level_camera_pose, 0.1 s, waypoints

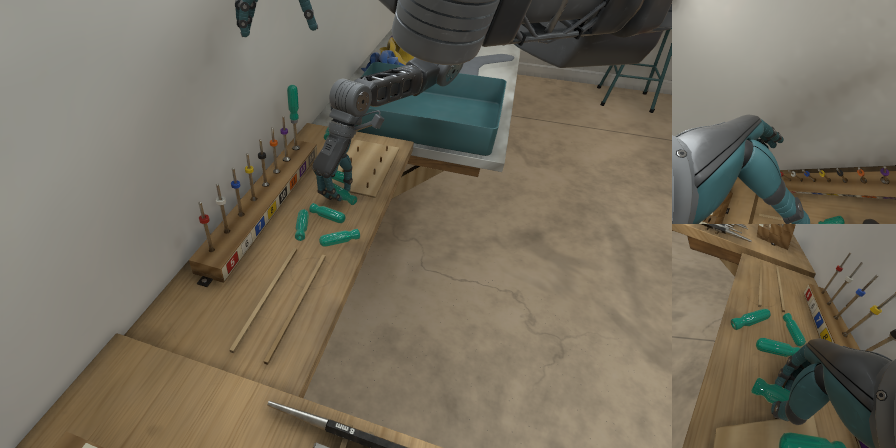R 13 646 875, 24 97 5, -73 21 -65, 20, tips 15 27 124, 24 61 126, 6 62 125, -10 40 61. L -99 245 823, 0 100 0, 99 0 14, 96, tips 15 12 123, 21 -106 124, 4 -106 125, -13 -107 122. Base. Camera 667, 0 65 76, 100 0 0
R503661469524597505427521435020t500500500i500500500m500500500r500500500 L475561456500600500599500514096t500500500i500500500m500500500r500500500 B500500500

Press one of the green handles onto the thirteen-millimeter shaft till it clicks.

R503647469513598515428520434006t502519495i498491497m500493497r500501497
